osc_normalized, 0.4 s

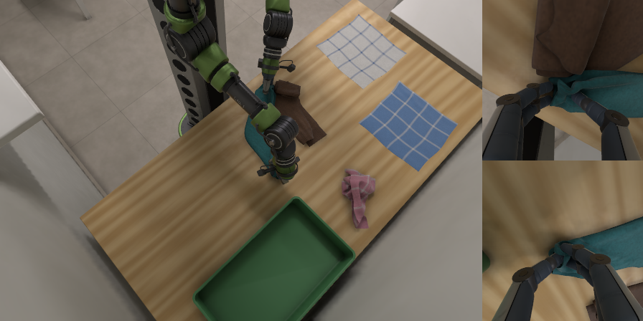R 405 -308 801, -10 7 -99, -81 58 12, 0, tips 0 -3 145, 12 5 147, -12 9 145. L 211 -28 798, 2 -7 -100, 31 -95 7, 28, tips 0 22 145, 12 -23 147, -12 -22 147. Base. Camera 441 -624 1750, -16 29 -94, 86 51 1

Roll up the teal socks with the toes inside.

[0.000, 0.000, 0.000, 0.000, 0.000, 0.000, 1.00, 0.000, 0.000, 0.000, 0.000, 0.000, 0.000, 0.000, 0.000, 0.000, 0.006, 0.001, 0.006, 0.000, 0.000, 0.000, 0.78, 0.000, -0.037, 0.001, 0.000, 0.034, -0.003, 0.000, 0.036, -0.003, 0.000, 0.000, 0.000]
